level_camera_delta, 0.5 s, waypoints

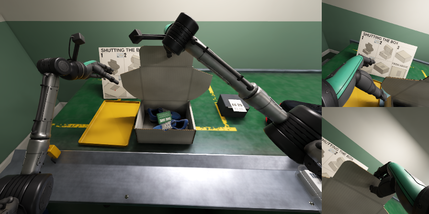R 31 171 511, 2 82 58, 3 -58 81, 17, tips 15 30 124, 21 63 126, 4 63 125, -12 62 122, -28 65 110. L -210 278 519, 68 65 34, 45 -1 -89, 96, tips 15 12 123, 21 -103 125, 4 -106 125, -12 -107 122, -28 -104 102. Base. Head 2 35. Camera 513, 0 66 75, 100 0 0

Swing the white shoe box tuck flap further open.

R500500500500500500491t499501499i500491500m500492500r500491500l501496499 L500500500t500499501i500500500m500501500r500502500l500501501
